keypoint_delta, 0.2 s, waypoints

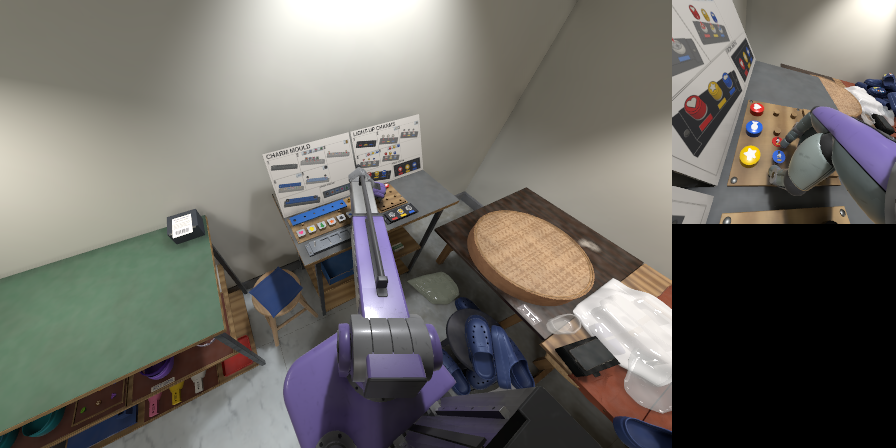R 200 787 844, -2 94 34, 100 0 6, 13, tips 15 25 122, 15 71 122, 7 36 86, -8 31 78, -18 32 70. Base. Head -31 50. Camera 814, 0 77 64, 100 0 0

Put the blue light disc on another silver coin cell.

R501504500495500499504500500t500500500m500500499r500500500l500500500 E500500
